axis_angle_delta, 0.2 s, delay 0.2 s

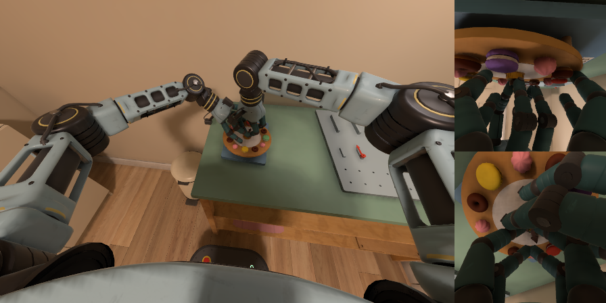R 531 -35 66, 13 -12 -98, 66 75 0, 7, tips 19 -12 130, 19 12 131, -19 5 129, -19 -5 130. L 542 -11 66, -6 -80 -60, 100 -7 -1, 99, tips 18 58 131, 19 -56 131, -19 -51 132, -19 51 132. Base. Camera 127 9 456, 60 6 -80, 11 -99 0

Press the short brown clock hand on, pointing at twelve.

right position: 0.0 0.0 0.2; rotation: -0.43 0.75 0.50 0.2; gripper: 0.0; thumb: 0.0 2.2 -1.1; index: 0.0 -3.3 -2.1; middle: 0.0 -2.8 -2.0; ring: 0.0 2.8 -2.0
left position: -0.1 -0.2 -0.5; rotation: -0.06 -0.98 -0.19 0.7; gripper: 9.8; thumb: 0.1 -0.1 0.0; index: 0.0 -0.1 0.0; middle: 0.0 -0.5 0.0; ring: 0.0 0.5 -0.1
base: 0.0 0.0 0.0
